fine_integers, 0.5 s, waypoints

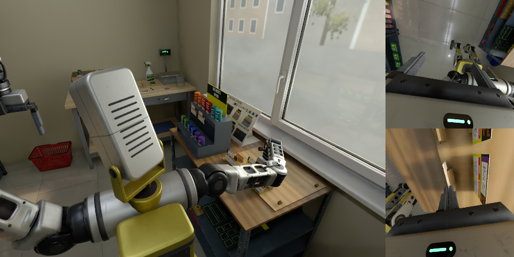R 247 -661 89, 0 26 -97, 2 -97 -26, 0. L 271 298 584, 0 0 -100, 0 -100 0, 110. Base. Camera -397 48 874, 80 -36 -48, -42 -91 0
24747,-66137,8874,-28770,-234,-16,0,27109,29837,58388,-31414,-3,-3,11000,0,0,0

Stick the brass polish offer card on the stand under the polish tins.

24995,-66285,11434,-28828,-239,-2,20,27110,29841,58387,-31416,-3,-4,11000,11,2,0
